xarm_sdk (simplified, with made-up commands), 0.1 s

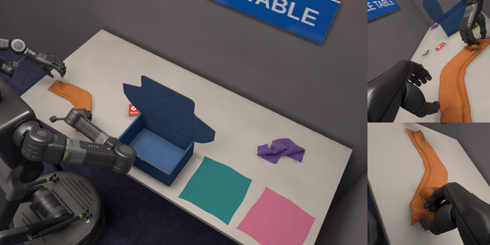R 294 -11 816, 0 0 -100, 66 75 0, 20, tips 15 29 125, 21 63 125, 4 64 125, -13 62 122, -28 64 109. L 368 268 908, 20 -28 -94, -53 77 -35, 50, tips 15 -14 125, 21 -79 125, 4 -80 125, -12 -80 122, -27 -82 109. Base. Camera -155 -1068 2297, 45 39 -81, 69 -72 4
right.set_servo_cartesian([293.7, -11.4, 815.8, 179.9, -0.2, 138.4])
right.set_gripper_position(179)
right.move_thumb(15.2, 28.5, 124.7)
right.move_index(20.7, 63.3, 125.4)
right.move_middle(4.1, 64.1, 125.3)
right.move_ring(-12.7, 62.0, 121.6)
right.move_little(-27.9, 64.2, 109.5)
left.set_servo_cartesian([367.7, 268.0, 907.8, -159.8, 0.0, -145.6])
left.set_gripper_position(444)
left.move_thumb(14.9, -14.2, 124.5)
left.move_index(20.9, -79.3, 125.2)
left.move_middle(4.2, -79.6, 125.3)
left.move_ring(-12.4, -79.8, 121.9)
left.move_little(-27.4, -82.0, 109.3)
base.move(0.0, 0.0, 0.0)

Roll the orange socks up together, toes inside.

right.set_servo_cartesian([294.8, -10.8, 813.5, 180.2, -0.2, 138.4])
right.set_gripper_position(106)
right.move_thumb(15.1, 32.4, 124.9)
right.move_index(20.7, 60.2, 125.6)
right.move_middle(4.1, 60.6, 125.4)
right.move_ring(-12.7, 58.6, 121.6)
right.move_little(-27.9, 60.6, 109.5)
left.set_servo_cartesian([367.9, 267.8, 907.8, -159.8, 0.0, -145.7])
left.set_gripper_position(447)
left.move_thumb(15.0, -14.4, 124.5)
left.move_index(20.9, -79.6, 125.2)
left.move_ring(-12.4, -80.0, 121.9)
left.move_little(-27.4, -82.1, 109.3)
base.move(0.0, 0.1, 0.0)
